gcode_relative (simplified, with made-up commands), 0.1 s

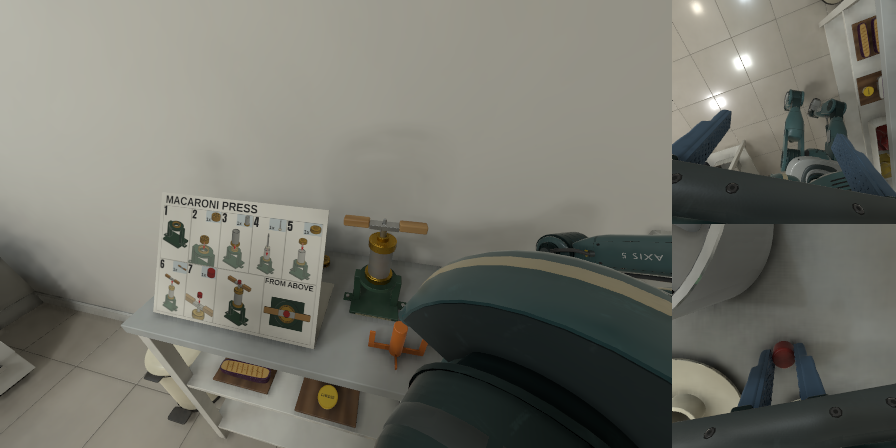R 24 -594 20, 0 0 -100, 71 -71 -1, 23. L 323 263 416, 0 0 -100, 0 -100 0, 110. Base. Head -45 32. Camera 93 -63 489, 60 -60 -53, -71 -71 0

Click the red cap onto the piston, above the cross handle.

T1 G91 G1 X0.4 Y0.4 Z6.0 A0.0 B0.0 C0.0 S0.3
